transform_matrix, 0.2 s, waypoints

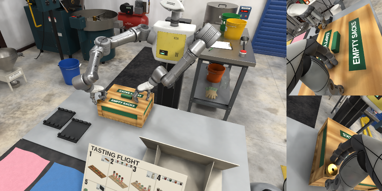R 669 -332 131, 0 2 -100, -93 36 1, 44, tips 14 21 134, 25 81 135, 7 81 135, -11 43 71. L 547 -74 129, 1 -1 -100, -44 90 -1, 50, tips 13 -18 134, 25 -84 135, 7 -84 135, -11 -84 131. Base. Camera 1509 256 918, -76 -25 -60, -33 94 2
right matrix: -0.362 -0.932 -0.003 0.669 -0.932 0.362 0.021 -0.332 -0.018 0.011 -1.000 0.131; gripper: 0.044; thumb: 0.014 0.021 0.134; index: 0.025 0.081 0.135; middle: 0.007 0.081 0.135; ring: -0.011 0.043 0.071
left matrix: -0.897 -0.441 0.006 0.547 -0.441 0.897 -0.009 -0.074 -0.002 -0.010 -1.000 0.129; gripper: 0.050; thumb: 0.013 -0.018 0.134; index: 0.025 -0.084 0.135; middle: 0.007 -0.084 0.135; ring: -0.011 -0.084 0.131
base: 0.000 0.000 0.000

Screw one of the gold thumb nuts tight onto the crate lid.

right matrix: -0.212 -0.977 -0.001 0.670 -0.977 0.212 -0.002 -0.333 0.003 0.000 -1.000 0.130; ring: -0.011 0.044 0.071
left matrix: -0.899 -0.438 0.010 0.547 -0.438 0.899 -0.014 -0.074 -0.002 -0.017 -1.000 0.126; middle: 0.007 -0.083 0.135
